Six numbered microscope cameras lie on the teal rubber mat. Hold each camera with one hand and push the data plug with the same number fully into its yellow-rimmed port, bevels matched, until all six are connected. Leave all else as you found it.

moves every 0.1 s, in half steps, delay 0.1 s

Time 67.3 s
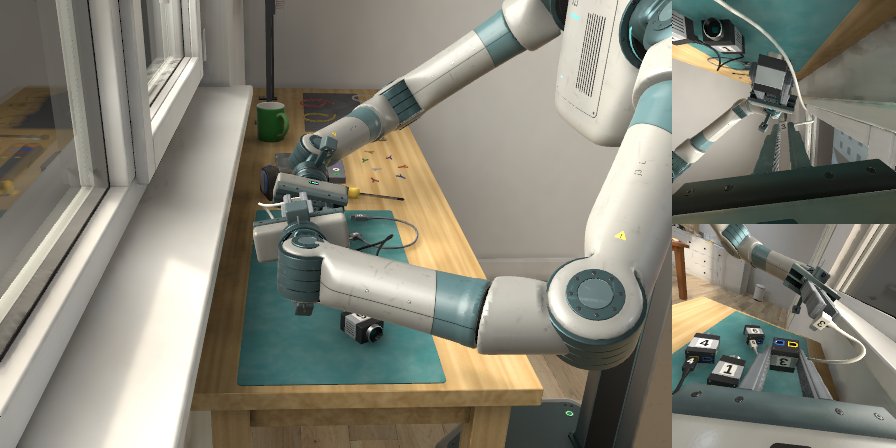C525 R492633505505528404402482490044e538603639 L486609509490507599402516489014e573599412

R506464488470496437500
R504458497479496458500
R499458506490498477500
R498466508
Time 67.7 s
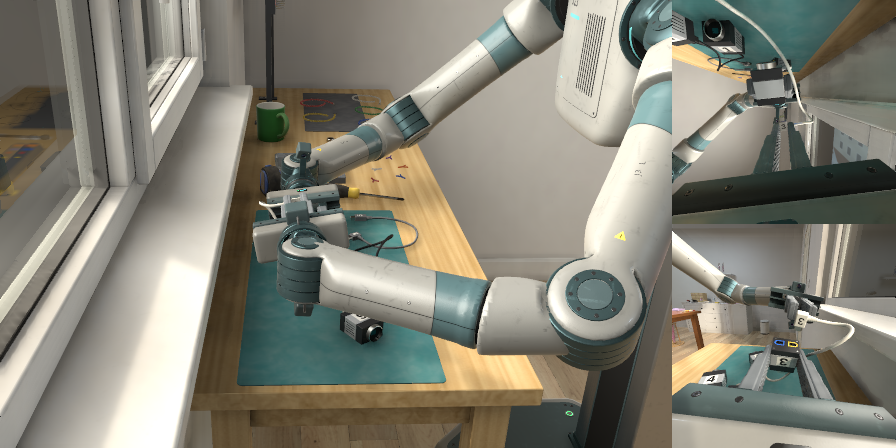C525 R492628502513510401402513489044e542611631 L486609509490507599402516489014e573599412

R498476508
hold
hold
hold
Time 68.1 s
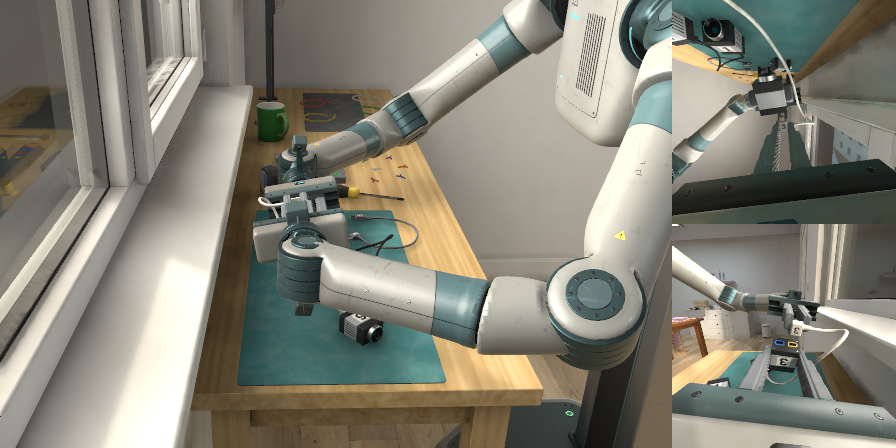C525 R492625503513508401402517488044e541610632 L486609509490507599402516489014e573599413

hold
hold
hold
L503498504
R503498504
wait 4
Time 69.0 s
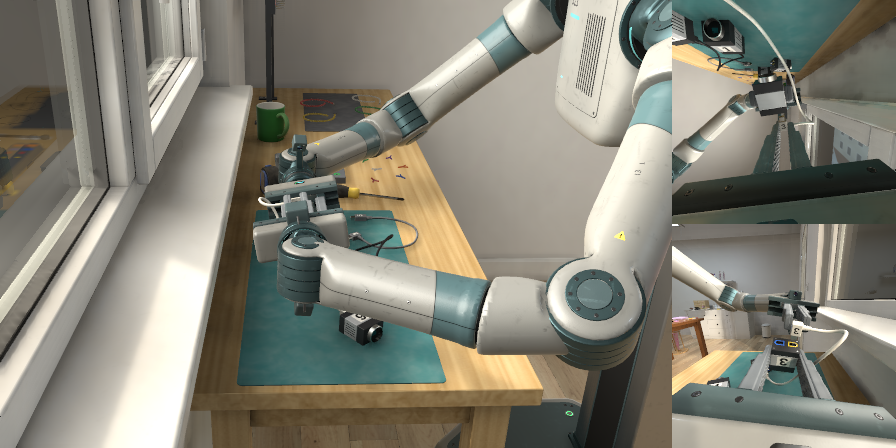C525 R492624503513508401402516488044e541610632 L486609509490508599402516489014e573599413

hold
R501498503497502505500 L505504498501498494500
R499498502497504510500 L507510495501496489500
R499496502498504512500 L509514491501496489500
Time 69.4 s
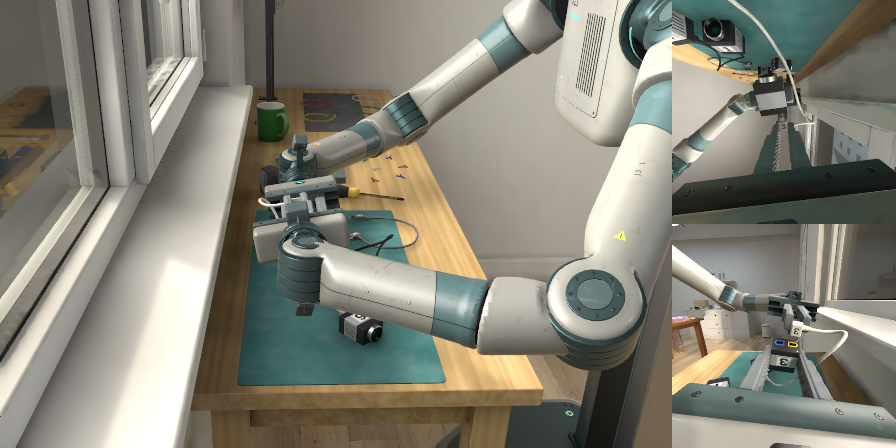C525 R492625504513508401402515489044e541610632 L486610509489507599402517488014e573599413

L508514493500496491500
L505512498
R501496503 L503508504
L501506507
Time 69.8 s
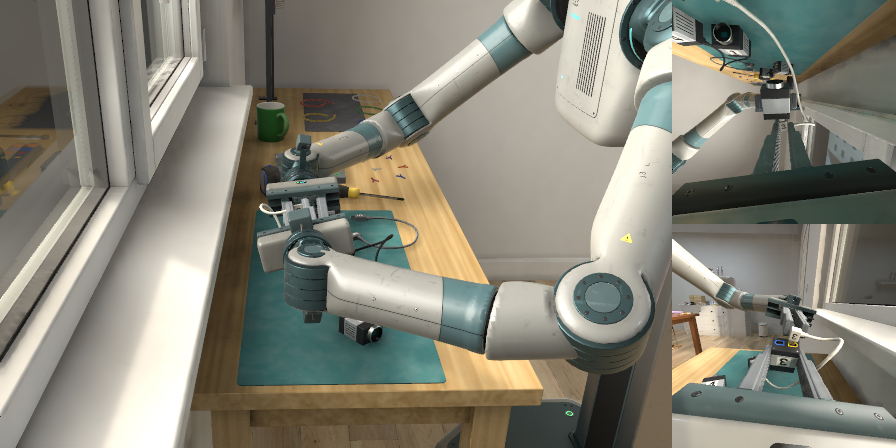C525 R492625503511508401401511490044e542610632 L487612508488507599403522487014e575599412

R501494503 L498506508
L494504503
L491502500
R503492499499498497500 L491502495498500504500
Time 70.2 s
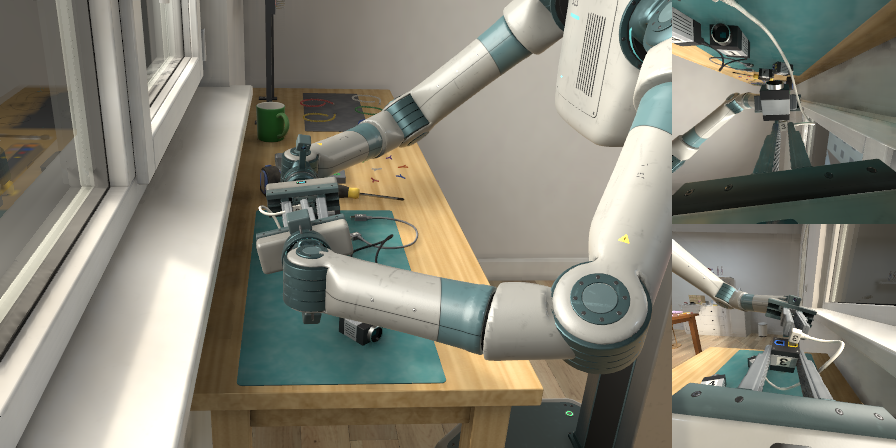C525 R491625504511509401401511490044e542610633 L486612509488507599403522487014e574600412

R504490500498496495500 L494502495498502508500
R507490504499496493500 L500504496499502511500
R509488505498494490500 L505504498498504512500
R508488506499496493500 L508508502495502509500
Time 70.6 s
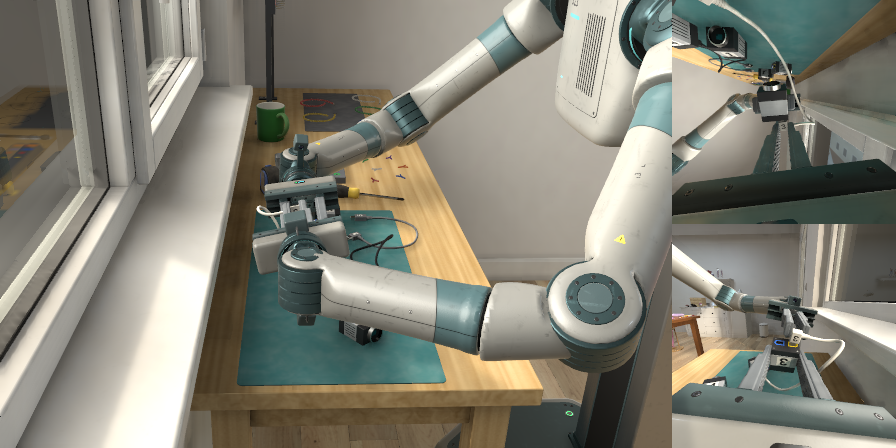C525 R491624503511509401402514490044e541610632 L486612508489506599403519488014e573600413

R505486507499498497500 L509510505495500506500
L507510504496500503500
R503486504495498502500 L506510501500500500500
hold
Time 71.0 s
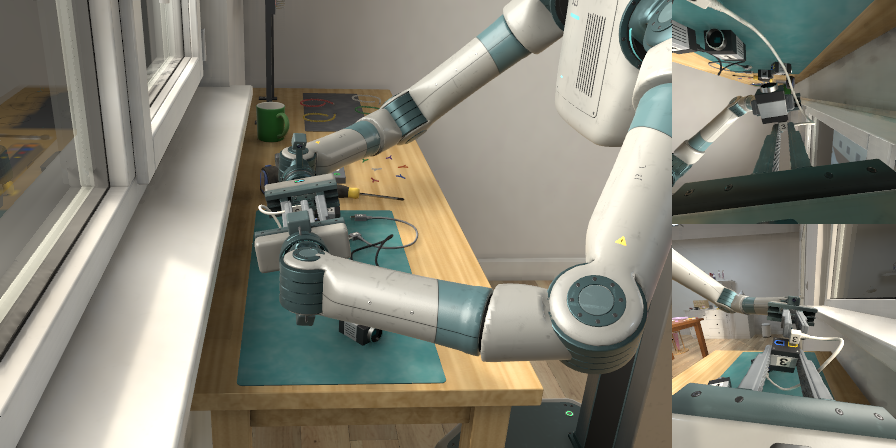C525 R492624504513509401402517489044e541609633 L486613509489506599402516488014e574601414

R500486500
hold
R501488503496500503500
R501488503 L504510500
hold
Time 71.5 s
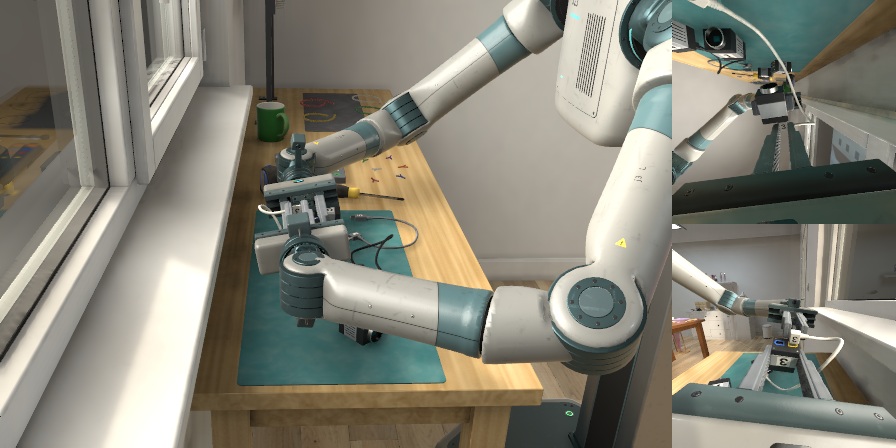C525 R492624504514508401402517488044e541610632 L486612508489505599402516489014e574602414

L504510500
R502494501 L504506500
R503498499499500502500 L504504500494500499510
L504502500494500499509
hold
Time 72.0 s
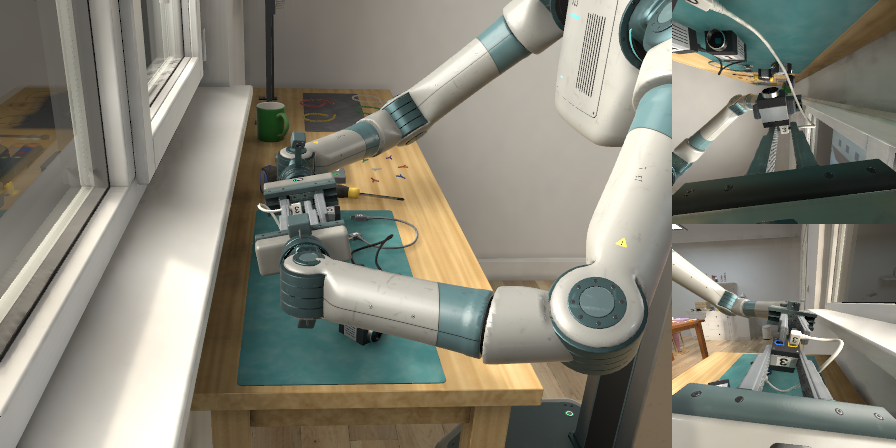C525 R491623504514507401402516488044e541610632 L487613508489506599402517488024e574602414

hold
hold
R504504502 L500490500
R504504502 L499484497e491488495
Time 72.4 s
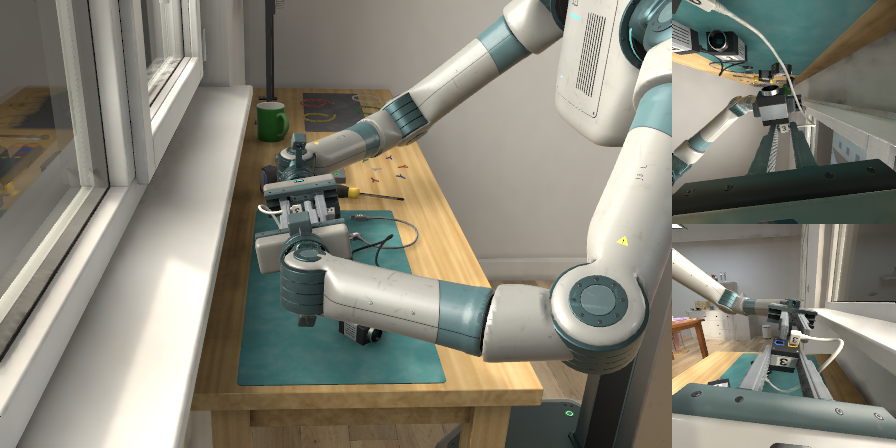C525 R492623504514507401402516488044e541610632 L487613508489507599402517488023e574601413

R504504502 L496470503
L496462512
L496468521
L496482525
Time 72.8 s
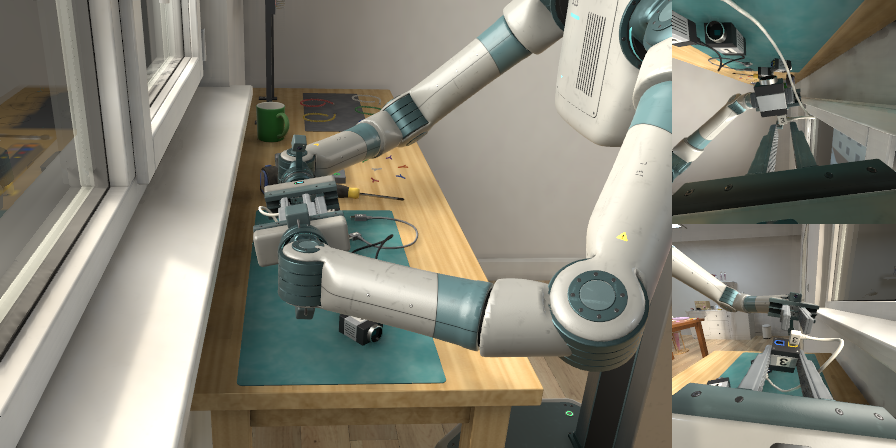C525 R492624503514508401402516488044e541610631 L486609508489507599402517488023e573599412

L498494521
hold
hold
L503498504500500500477
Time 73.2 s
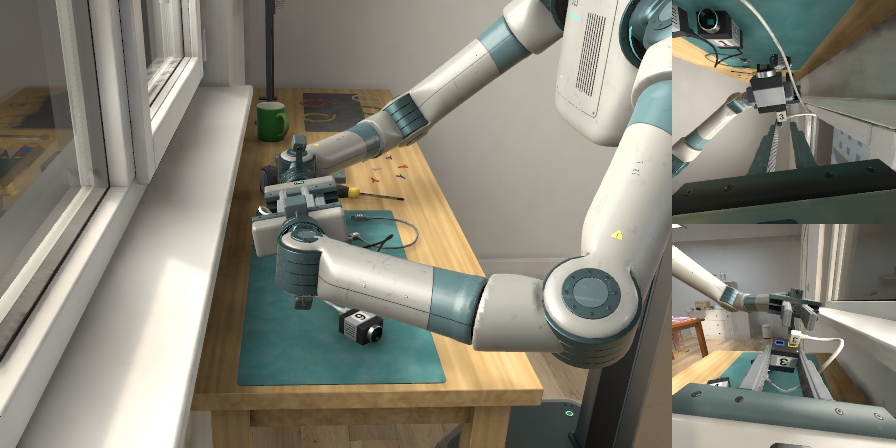C525 R492624504514508401402516488044e541610631 L485608511489507599402517488023e572599413

hold
hold
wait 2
L505506498
L506512497
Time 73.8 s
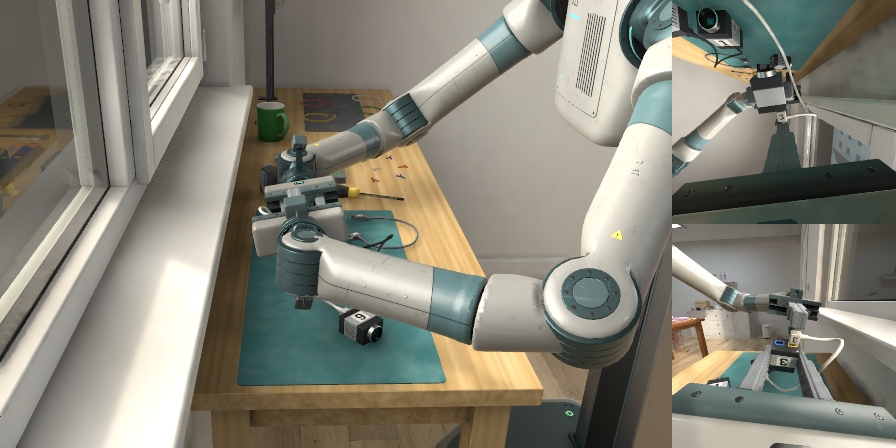C525 R492624504514508401402516488044e541610631 L485608511489507599402517488000e572599413

L505518498
L505518503
L504520505
L506524505
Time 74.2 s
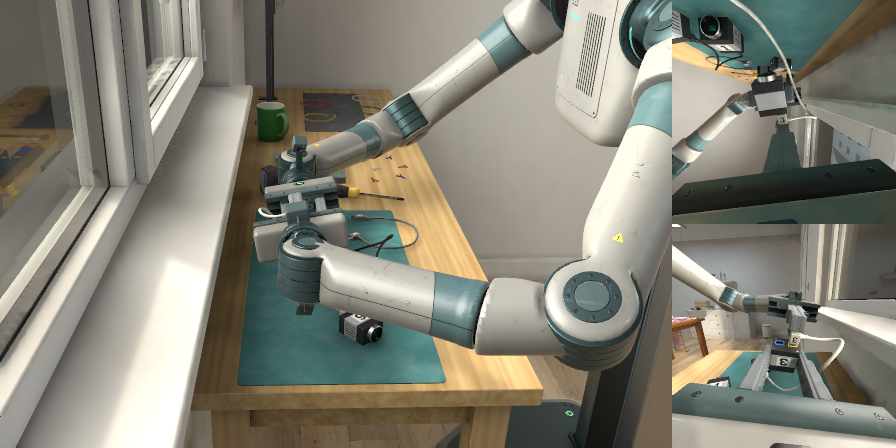C525 R492625504514508401402516488044e541610632 L486610511489507599402517488000e572600414

R502488501 L507522499
R501484503 L507520495
R499482502 L507518490
L507518490496500500500
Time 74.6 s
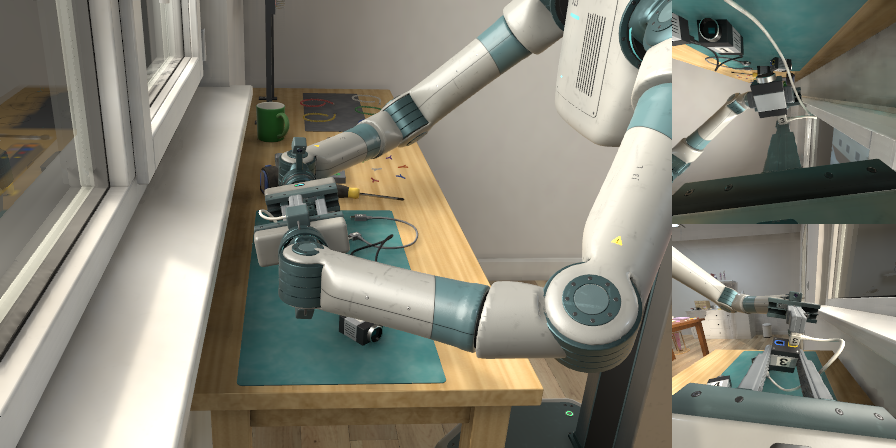C525 R492626503514509401402517488044e541610632 L486611511489505599402516489000e573601415

R498482504
hold
hold
R502494501 L504506500494500499528
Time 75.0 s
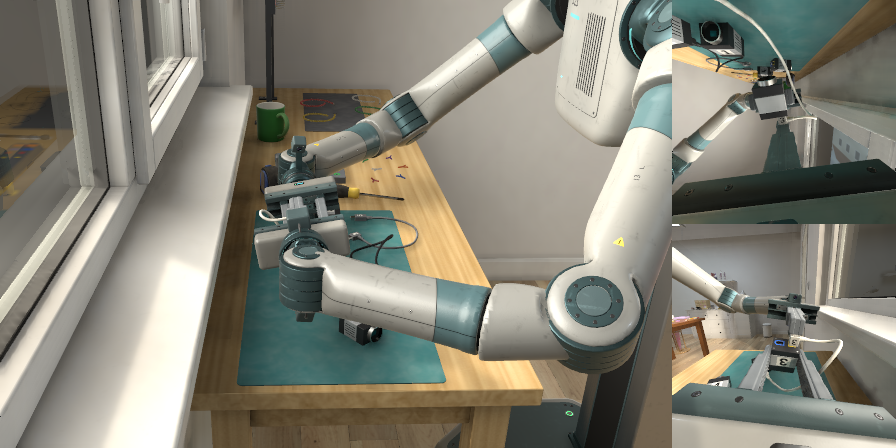C525 R492625503514509401402517488044e541610632 L486611510489505599402516489000e574601414

R504502497 L501498503
R505508496 Le489486494
R505518496 L504496505
R506526497505502507500
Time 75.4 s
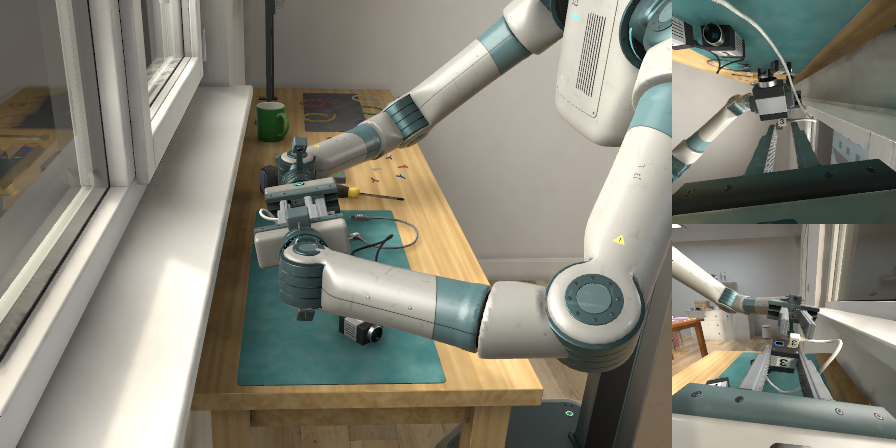C525 R492625503514507401402516488044e542611631 L486612510489507599402517488028e573601414

R505526503511504517500
R502522510522508536500
R498522521534510552500
R496522529543508565500
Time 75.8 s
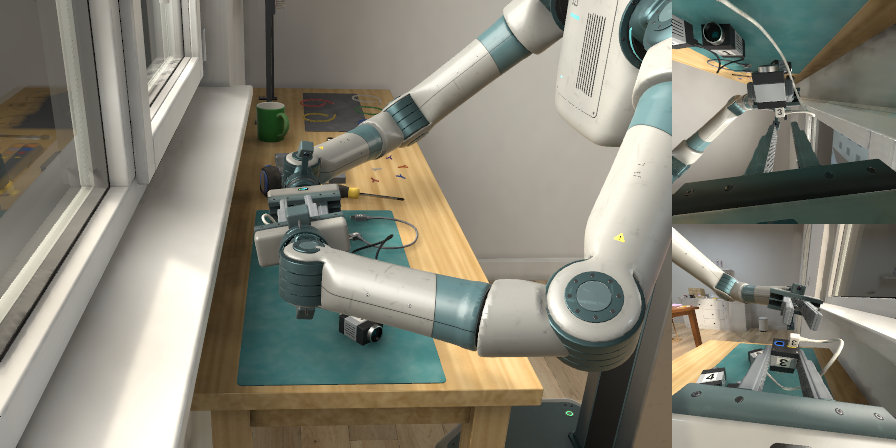C525 R492629503510515402401507491044e542610632 L486611510489507599402516488028e573600413

R493520535549504571500 L502496501
R492518537552500573500 L500490496
R492516537554496569500e420360537 L499482488
R494514537555492567500e427370518 L499472481498500504500
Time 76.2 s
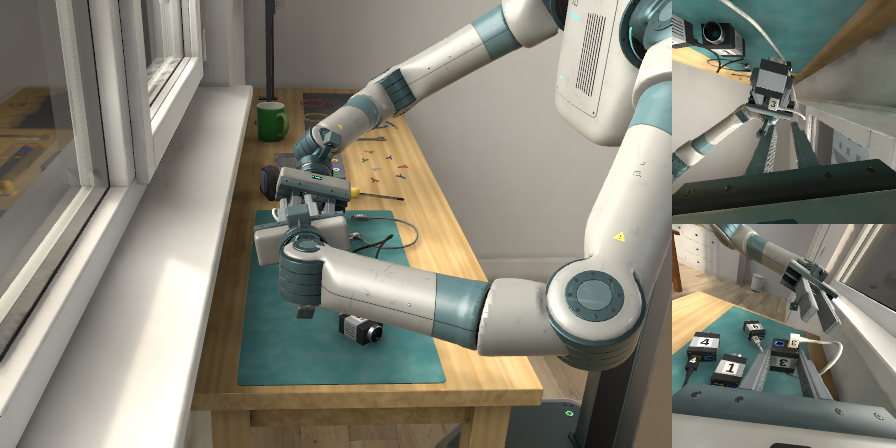C525 R491633507497541409404473491044e534597642 L486611510489508599402516488028e573599413

R493514539556488565500 L499464477494502508508
R492514541560484563500 L495474488479506523500
R489514542565482561500 L489494508461510540510
R487512543569480559500 L484514530444518559500
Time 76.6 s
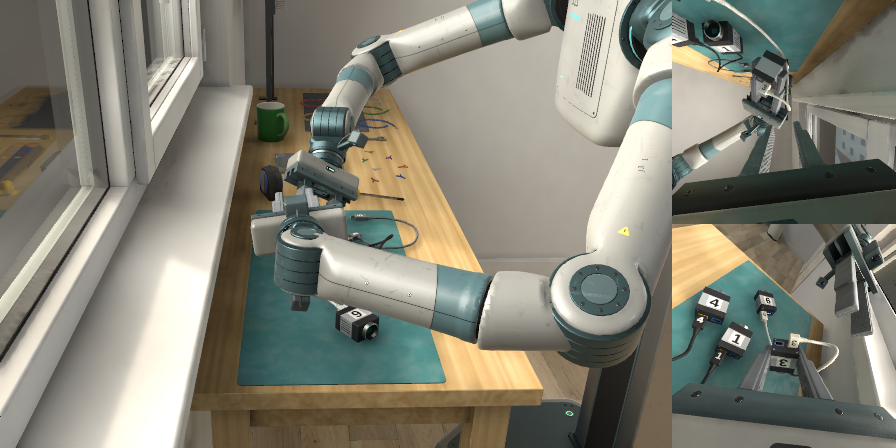C525 R491636513485564424419449473044e525581645 L485607507490512599401510489045e572596411

R486510544571476558500 L480528543433528571508e426444513
R487510547572472551500 L477536549428536577500e411438523
R491510547575470546500 L476538551425544578509
R493510548578468541500 L475538548424552576500
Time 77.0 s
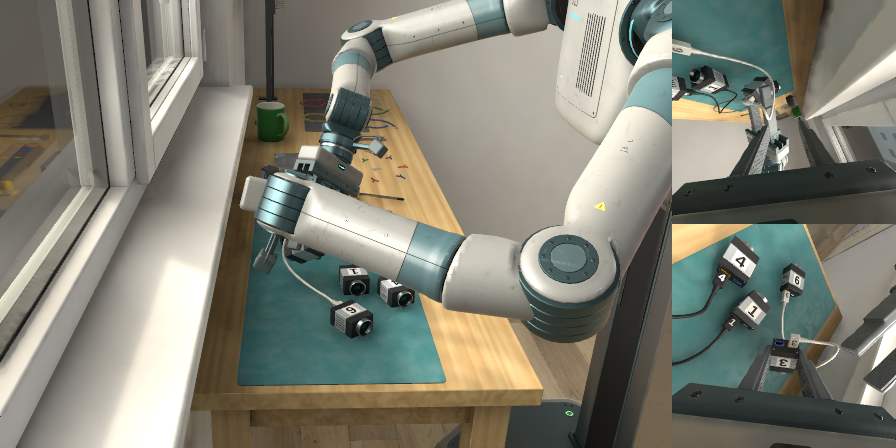C525 R489639519472581449440443443044e519572638 L482611513494540591404473506062e563589412

R495508549581466535500e453414396 L475536548424560571500
R495508549581464531500e458414386 L476534546425568565500
R495506549584462526500 L474534545426574559500
R496510546580464519500 L475532543427578552500
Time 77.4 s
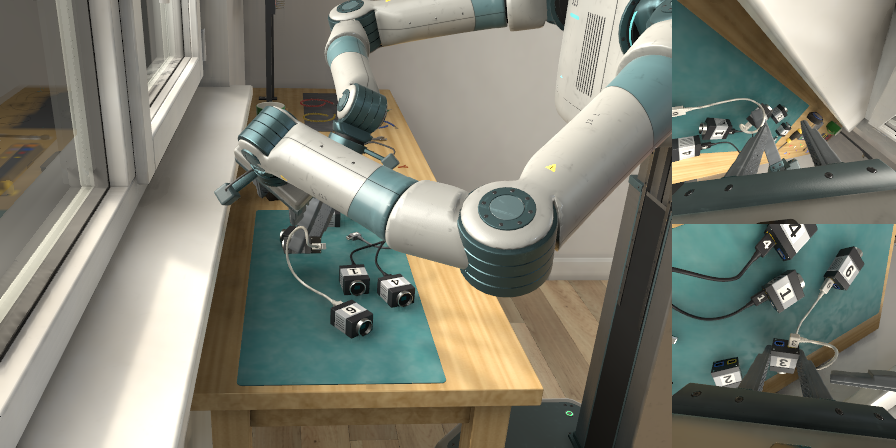C525 R487641526462590478462464415044e512559625 L478617520499570571428450548062e548580419

R498516542572468513500 L476530542430584547500
R501530532555478506500 L476528542432588539500
R502544522537486503500 L476526542432592530500
R502546513 L476524542434594522500
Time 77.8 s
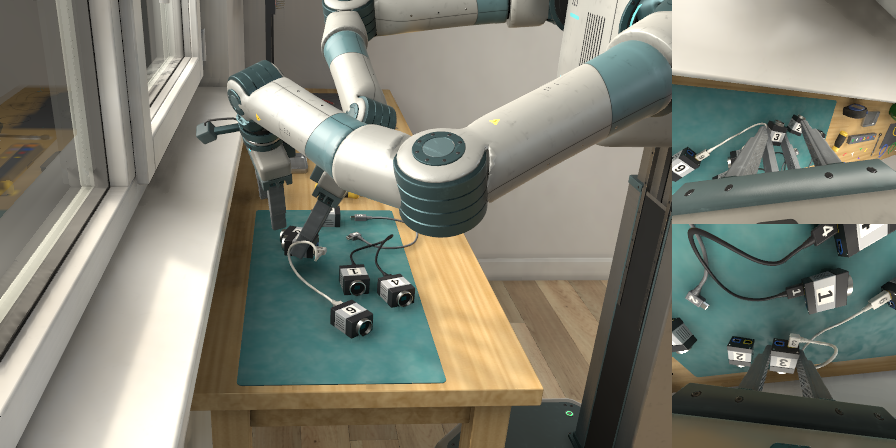C525 R487644532458590505478495403044e508550608 L475622527504591541470462587062e532570435

R501542507509496500518 L477520540436594514500
R503528504 L481516533446582508500e439444651
L487510525458564503500e458456623
L492504516472542501500e473468585
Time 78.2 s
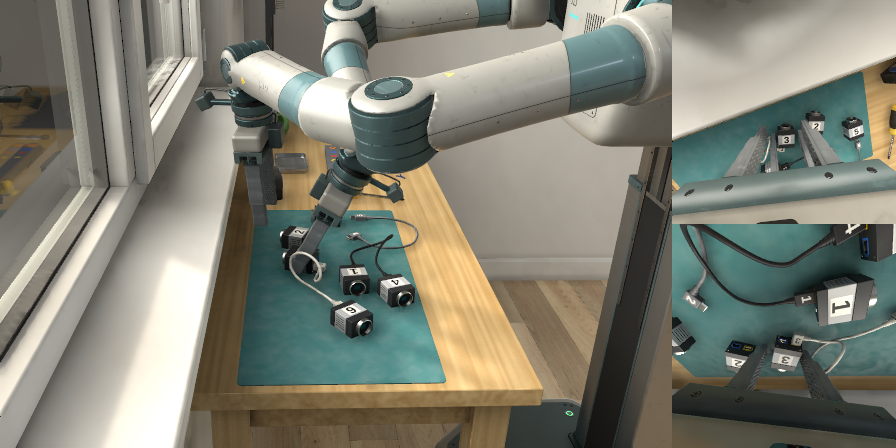C525 R487650533457590509481501402062e509553603 L471626533508599508517491598062e520561459

hold
hold
L502498501
hold
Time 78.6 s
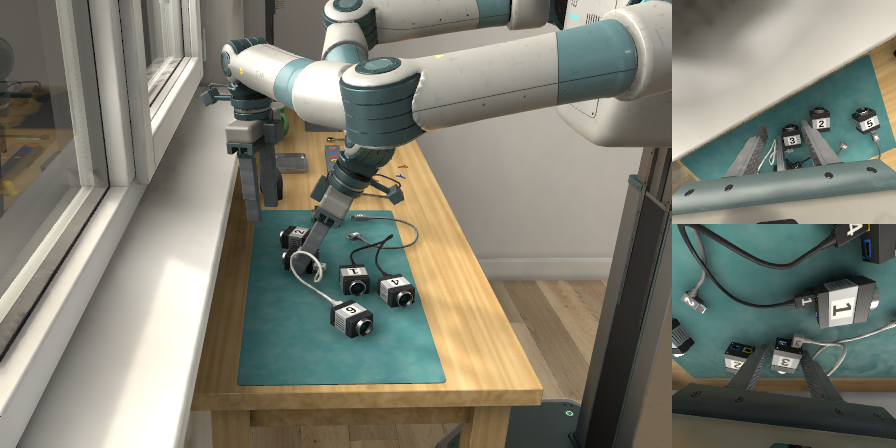C525 R487651533457590509481501402062e509554603 L470627534508600497530500595062e517557468

L503498499500500500500
hold
R502488501 L502498501
R502476501
R504452502
R506428505501498498492
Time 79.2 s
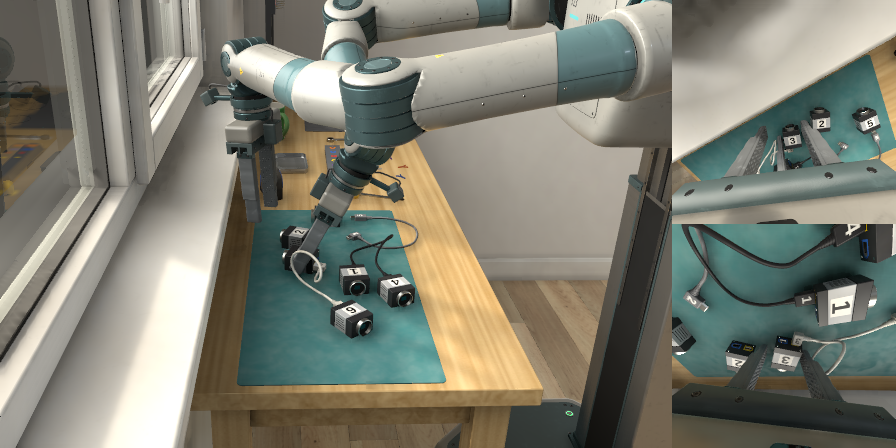C525 R487649533457590509481501402062e508553603 L470627534508600497531500595062e517557469

R525424522506490489500
R549432548512478477486
R584456580518462462500 L507502508501500503500
R613474611522448449492 L513508523502500505500
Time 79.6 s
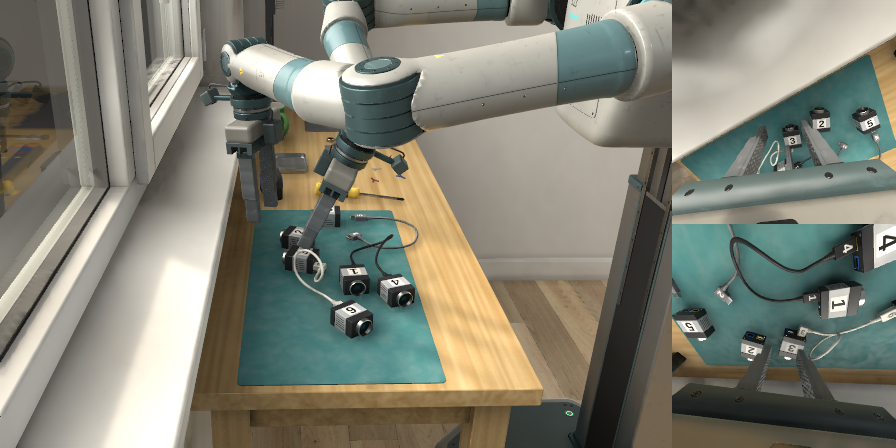C525 R491639536462592509487505401046e508546607 L470627534508600497531500595062e517557469

R633488630522438437500 L526522550504500513500
R645494641520432431492 L541536578506500523500
R647496642513430428500 L551546597509500530500
R647496638508430429500 L555550601511500531500
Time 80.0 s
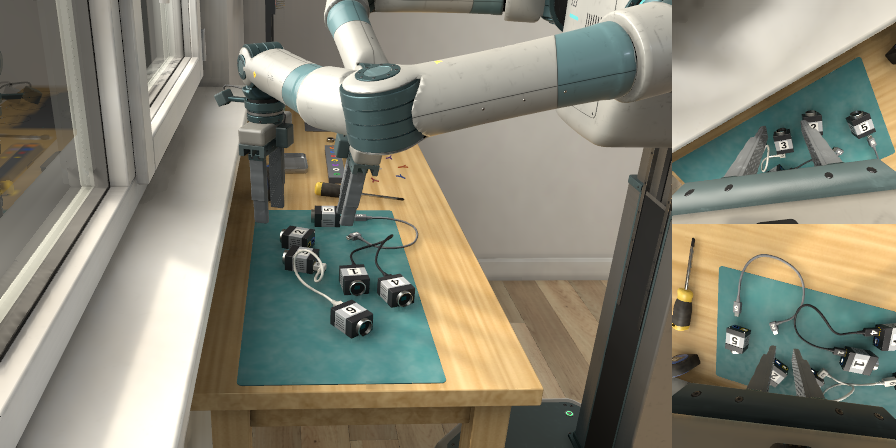C525 R509636555488599512521514403030e509539623 L473630541501600499531500595062e517559469

R628494619503440438500e530500611 L546546585509500525500
R601494591499452450500e526502584 L534542561507502517500
R566496559500470466500 L518532534
R538498531499482479500 L510524515
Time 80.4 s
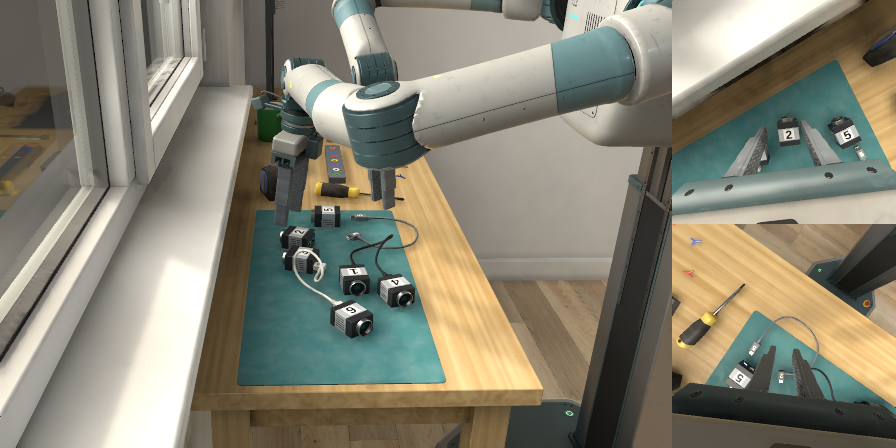C525 R528636572515598513552504415030e513538640 L480638554488599503531500595062e519565472

L504516505
L503508499
hold
hold
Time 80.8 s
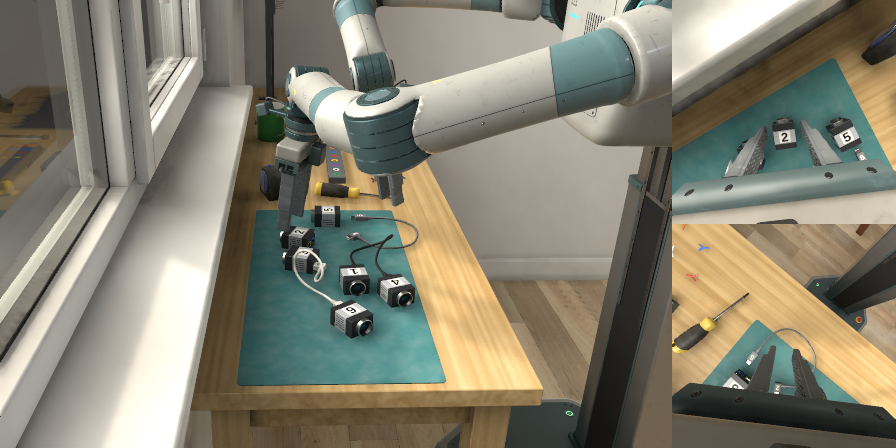C525 R531636575520597514557500418030e515538644 L480640555487599504531500595062e519567473

hold
hold
hold
R502498496 L503498495
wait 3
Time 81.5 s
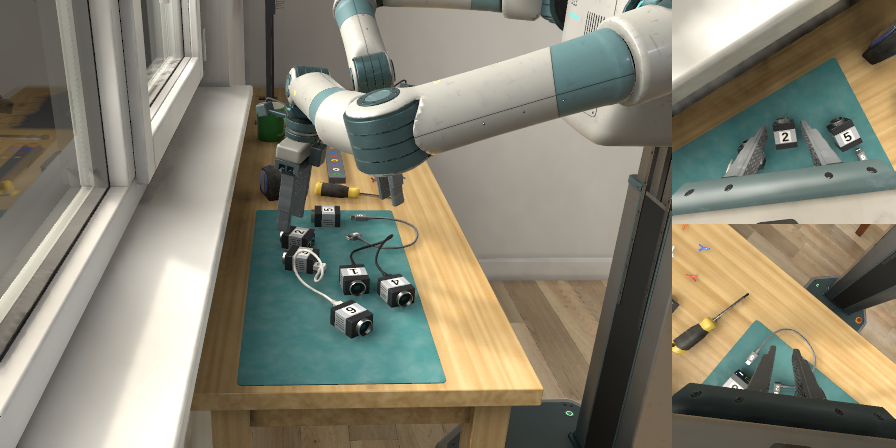C525 R531636575520597514557500418030e514538644 L481640554487599504531500595062e519568472

hold
L503508499
L504520497
L504536497
L502546496
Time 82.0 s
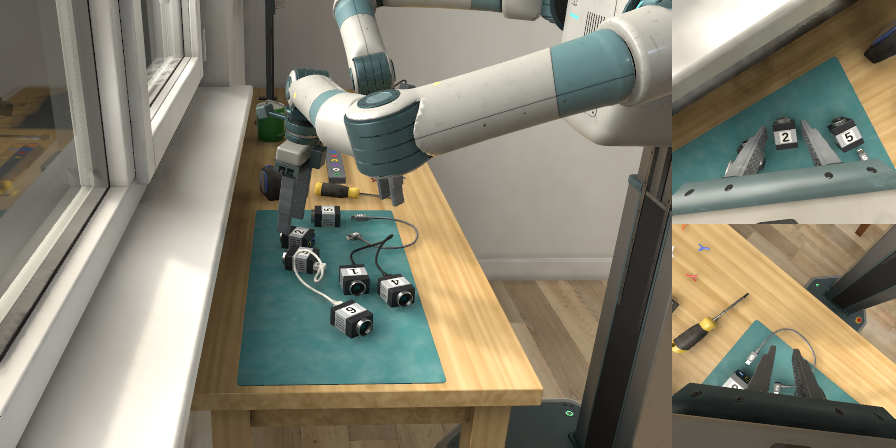C525 R531636575520597514557500418030e514538643 L481642554487599504531500595062e519568472

L501548498
L501544498
L503532499
L503522499501500503500
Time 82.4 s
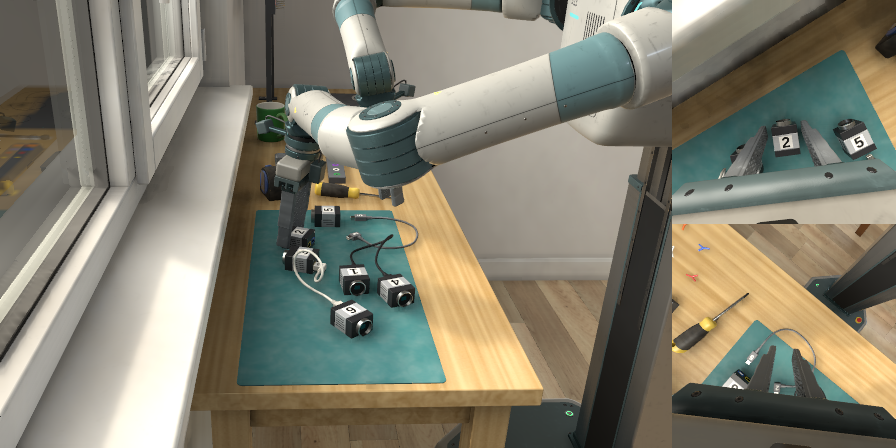C525 R531636575520597514557500418030e514538643 L481649554488599504531500595062e521572473

hold
hold
hold
L503500499500500500460
